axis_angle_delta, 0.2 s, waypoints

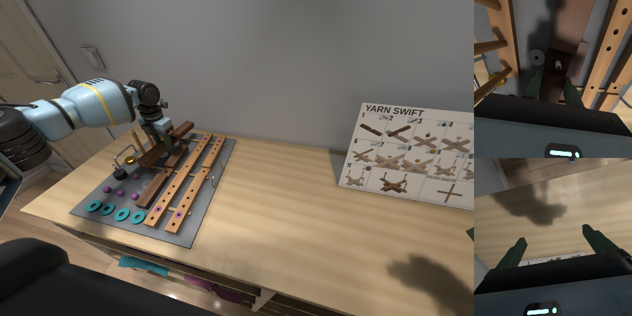R 388 -389 230, 0 0 -100, -3 100 0, 110. L 619 426 90, 0 0 -100, -14 -99 0, 40. Base. Head 14 43. Camera 197 20 489, 71 17 -68, 24 -97 0

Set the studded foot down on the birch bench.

right position: 0.0 0.0 0.0
left position: -1.1 -4.1 2.0; rotation: 0.00 0.00 -1.00 10.0; gripper: 3.0
base: 0.0 0.0 0.0
head: -0.2 -0.1
